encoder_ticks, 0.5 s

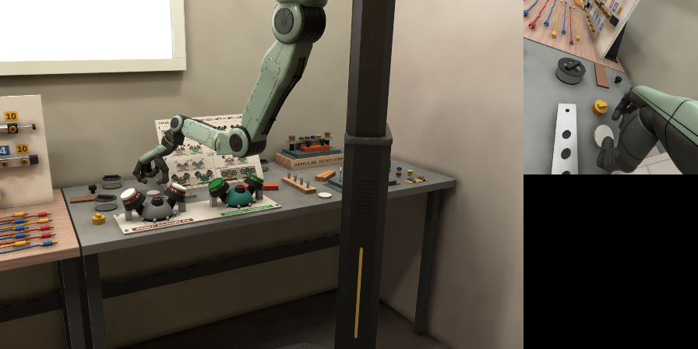R joints 33 24 74 20 -67 -35, 661 -277 36, 0 0 -100, 100 -1 0, 23, tips 22 27 129, 23 86 130, 8 52 90, -13 48 79. Torso joints 705. Base. Camera -92 1337 568, 19 -94 -27, -98 -20 0
2421,2323,2886,2279,1291,1649,23,22,27,129,23,86,130,8,52,90,-13,48,79,705,0,0,2048

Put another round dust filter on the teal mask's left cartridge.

2422,2323,2899,2277,1278,1653,28,21,22,130,22,91,131,8,52,90,-14,48,79,705,0,0,2048
